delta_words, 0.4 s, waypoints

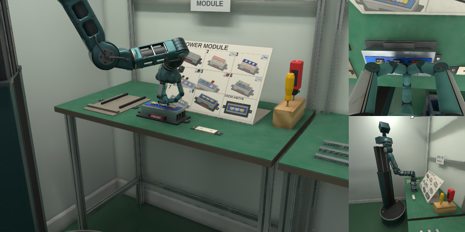R -32 439 1351, -5 100 5, 44 7 -89, 3, tips 0 -10 137, 9 5 136, -9 5 136. Base. Camera 1303, 0 34 94, 100 1 0

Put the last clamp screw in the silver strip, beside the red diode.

R left 3 away 2 close 3t500502498i496499498m504498498 B500500500
